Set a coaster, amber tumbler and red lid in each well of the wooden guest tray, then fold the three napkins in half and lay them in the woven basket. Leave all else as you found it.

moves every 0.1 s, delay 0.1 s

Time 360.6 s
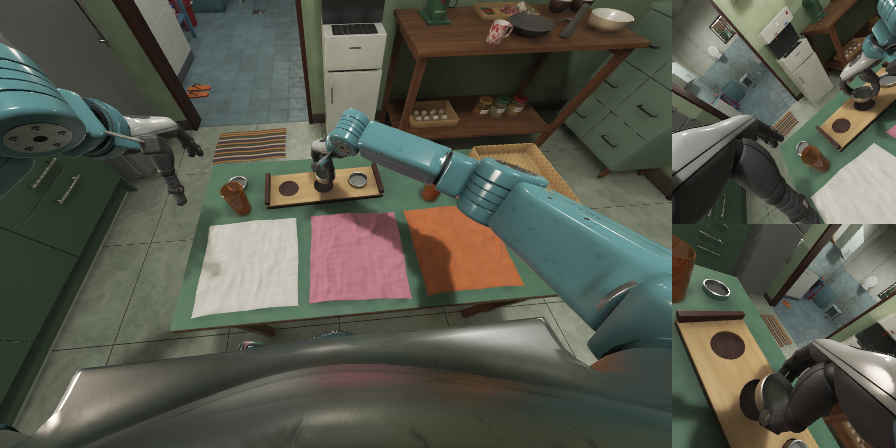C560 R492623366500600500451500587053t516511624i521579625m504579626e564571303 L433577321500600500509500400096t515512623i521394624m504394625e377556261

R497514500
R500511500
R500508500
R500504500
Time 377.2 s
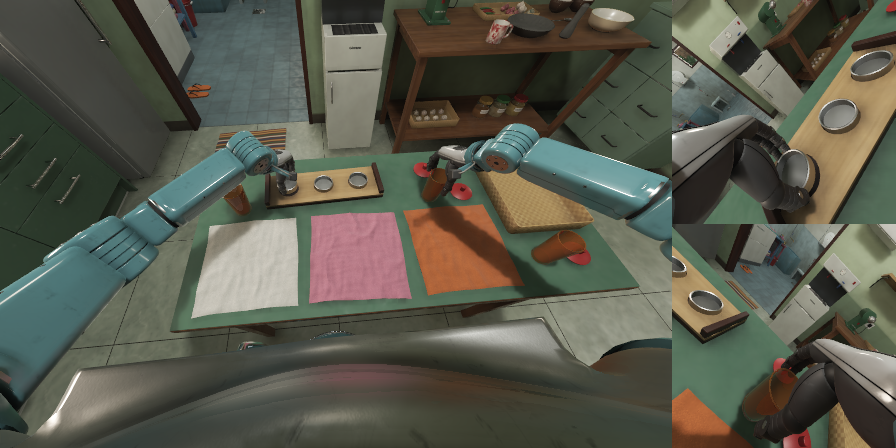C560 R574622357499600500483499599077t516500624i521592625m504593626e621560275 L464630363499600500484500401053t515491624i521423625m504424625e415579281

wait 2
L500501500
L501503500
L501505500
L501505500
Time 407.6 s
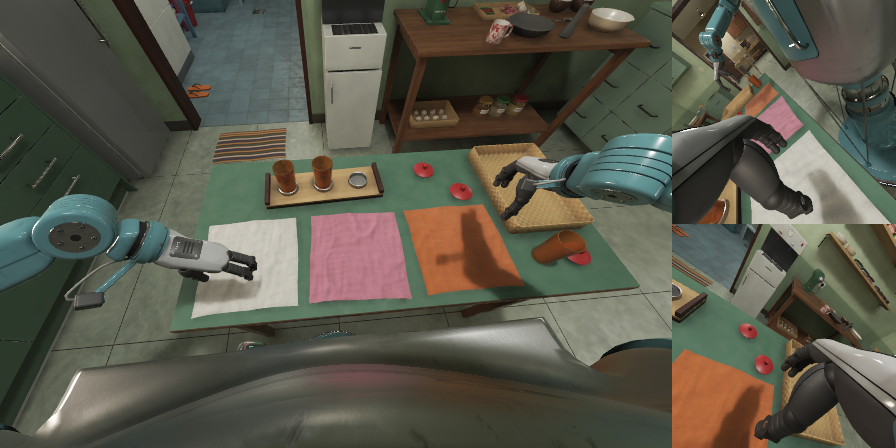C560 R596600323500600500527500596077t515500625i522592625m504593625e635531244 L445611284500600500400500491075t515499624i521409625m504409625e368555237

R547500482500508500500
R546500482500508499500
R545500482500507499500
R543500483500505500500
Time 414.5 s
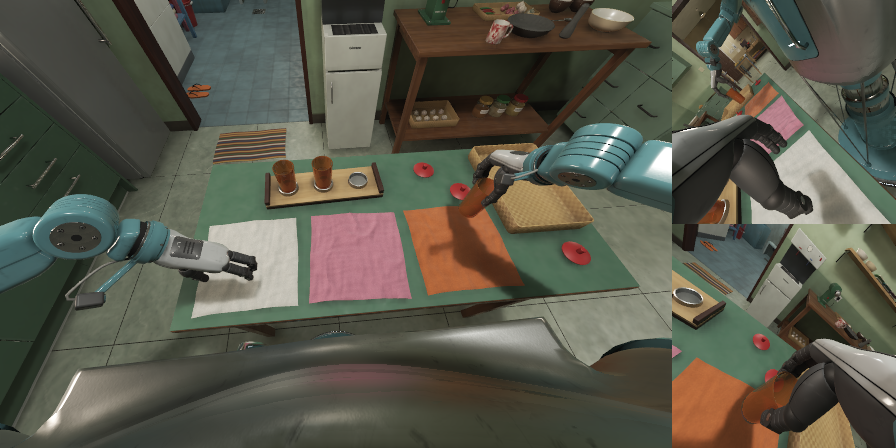C560 R585604334500600500508500600050t515512624i522576626m504579625e633542255 L445612284500600500400500491075t515499624i521409625m504409625e368555237

R460500521501490500500
R460499521500490500500
R460499521500490500500
R460500520501490500500e478514532
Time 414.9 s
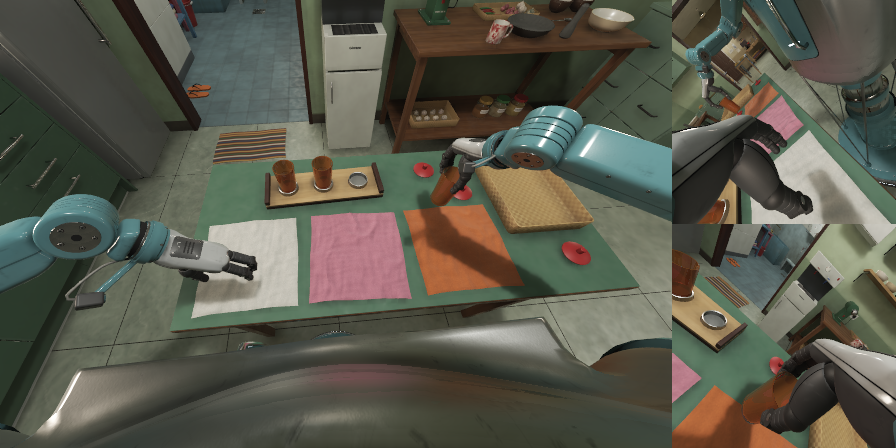C560 R568604343500600500493500600050t515512624i522576626m504579625e627552269 L445612284500600500400500491075t515499624i521409625m504408625e368555237

R460500520501491500500
R460499521500491500500
R460499520500491500500
R462500519500492500500
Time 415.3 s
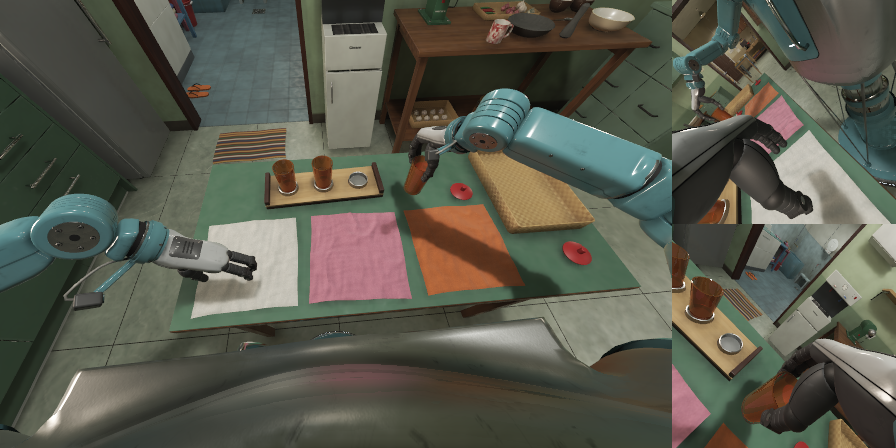C560 R551604352500600500479500598050t515512624i522576626m504579625e616558282 L445611284500600500400500491075t515499624i521409625m504409625e368555237

R463500519501493501500
R465499518501494501500t501511499
R467499517500495500500
R470500516500496500500
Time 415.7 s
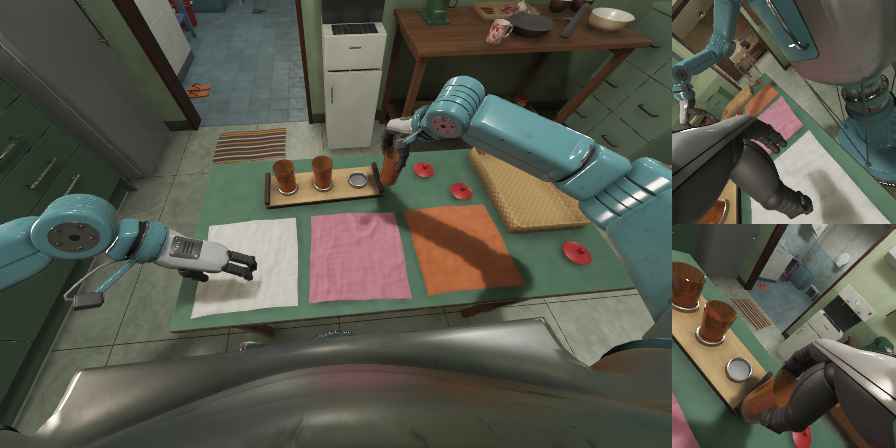C560 R536604360500600500470500595050t515512624i522576626m504579625e604562292 L445611284500600500400500491075t515499624i521409625m504409625e368555237

R472500514501497500500
R475500512
R478501512
R481505510
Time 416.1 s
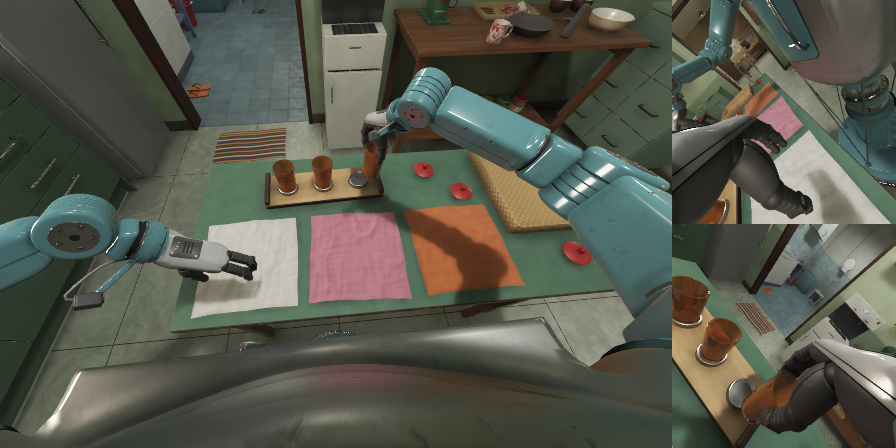C560 R524604366500600500466500594050t515512624i522576626m504579625e593563299 L445611284500600500400500491075t515499624i521409625m504409625e368555237

R485508508e484500506
R489510505e489500504
R494511503
R497511501
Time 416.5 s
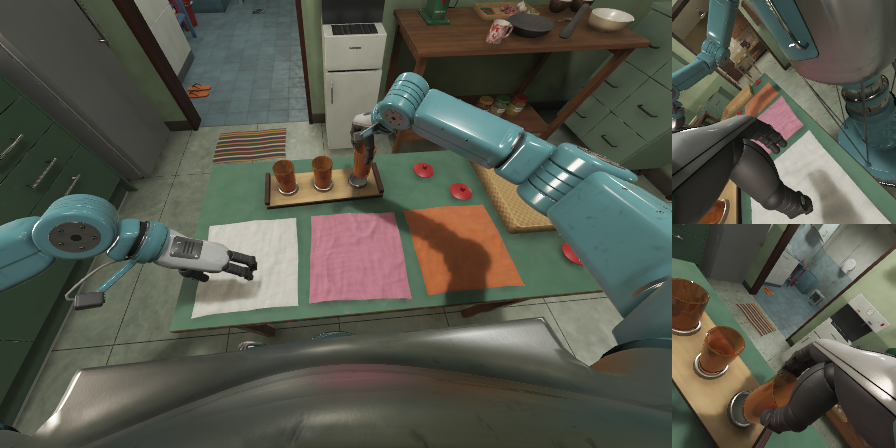C560 R518608369500600501466500594050t515512624i522576626m504579626e586563302 L445611284500600500400500491075t515499624i521409625m504409625e368555237

R499509501
R500507500
R500505500
hold
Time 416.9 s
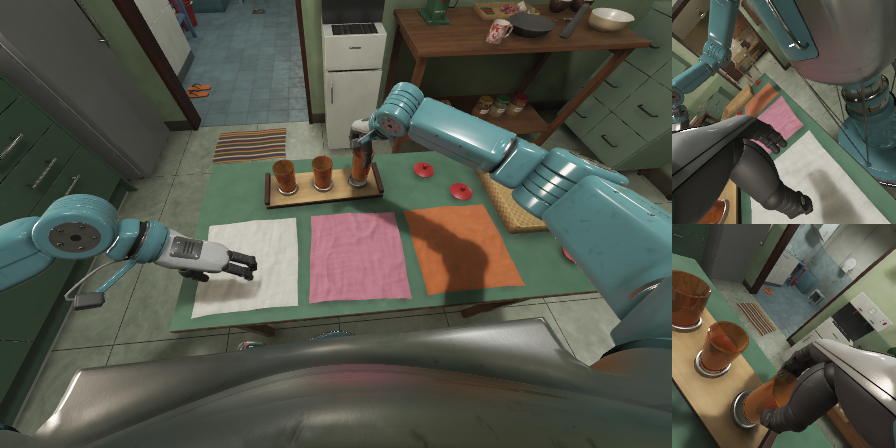C560 R518612369500600501466499594050t515512624i522576626m504579626e585565302 L445611284500600500400500491075t515499624i521409625m504409625e368555237

hold
hold
R499500499
R498501499
R498502499
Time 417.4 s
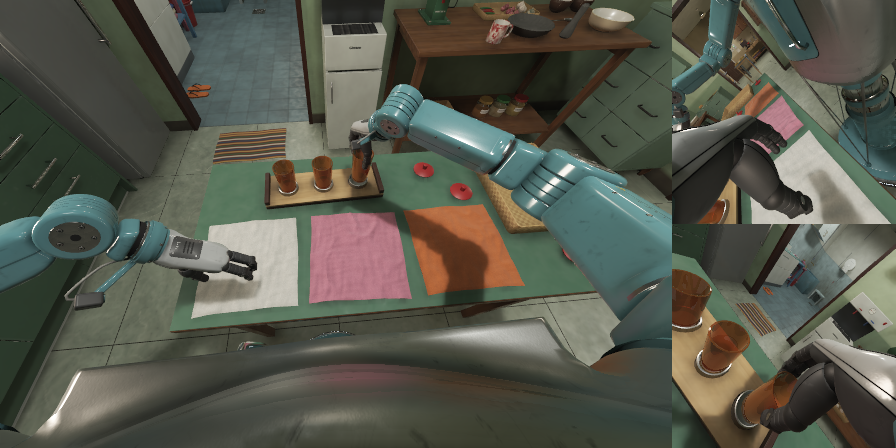C560 R518612369500600501466499594050t515512624i522576626m504579626e585565302 L445611284500600500400500491075t515499624i521409625m504409625e368555237

R498502500
R498503500
R499505500
R500506500
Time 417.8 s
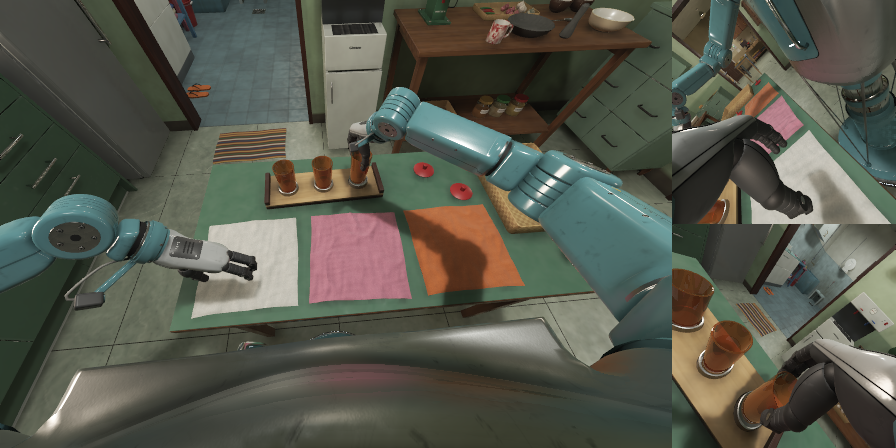C560 R517613369500600501466499594050t515512624i522576626m504579625e584566302 L445611284500600500400500491075t515499624i521409625m504409625e368555237

R501505500
R500505500
R500505500
R500505500
